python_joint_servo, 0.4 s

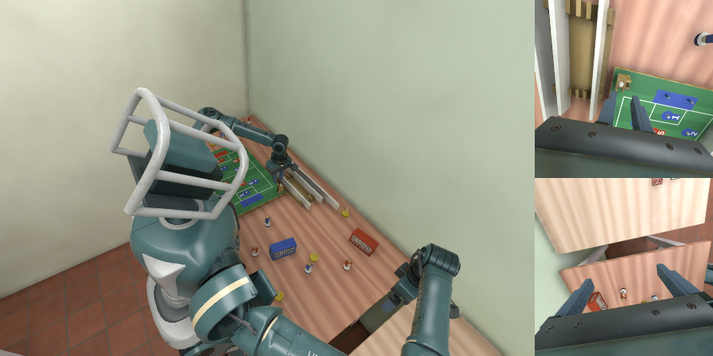R joints 121 65 -120 94 -78 87 -66, 461 -389 209, 0 0 -100, -100 -3 0, 110. L joints 96 48 -108 96 93 -76 -43, 483 249 97, -1 0 -100, -100 -1 1, 25. Torso joints 386. Base. Camera 10 -395 925, 38 59 -72, 85 -53 1
right.servo_j([2.105, 1.130, -2.097, 1.644, -1.353, 1.517, -1.148])
right.gripper.move(0.110)
left.servo_j([1.669, 0.840, -1.882, 1.671, 1.619, -1.334, -0.745])
left.gripper.move(0.025)
torso.move(0.386)
base.move(0.000, 0.000, 0.000)

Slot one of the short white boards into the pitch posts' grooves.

right.servo_j([2.104, 1.131, -2.098, 1.647, -1.354, 1.515, -1.146])
left.servo_j([1.621, 0.609, -1.866, 1.371, 1.666, -1.319, -0.816])
torso.move(0.387)
